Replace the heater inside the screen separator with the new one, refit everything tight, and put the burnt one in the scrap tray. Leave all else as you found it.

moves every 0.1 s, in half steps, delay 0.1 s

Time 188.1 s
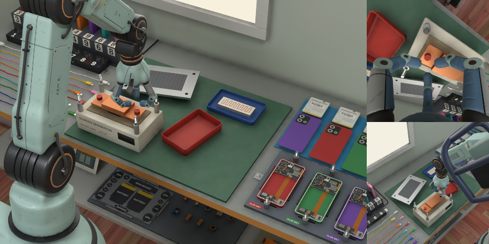C542 R461770577501600500414501551028t500478633i519511633m481511633e432651518

hold
R500512500
R500526500
R502534499
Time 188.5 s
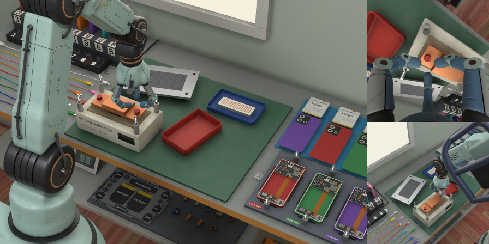C542 R461773577501600500414501551028t500478633i519511633m481511633e433652520

R501536497
R500532500
R500524500
R500514500
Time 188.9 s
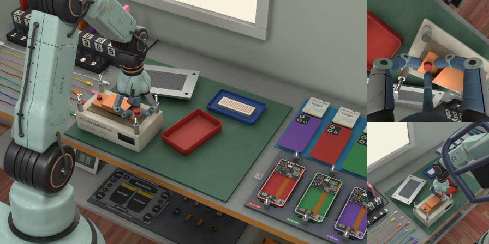C542 R461780576500600500414501551028t500478633i519511633m481511633e435654524

hold
hold
Rt500505500i496498501m504498501
hold
hold
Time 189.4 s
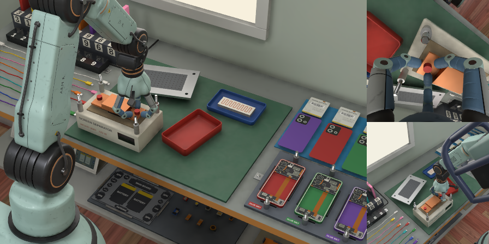C542 R461780576500600500414500551024t500480633i517510632m483510632e435654524

Rt500504499i496498500
Rt500499499i496498500m499500500
Ri496498500
Rt500500499i501500500m500499500
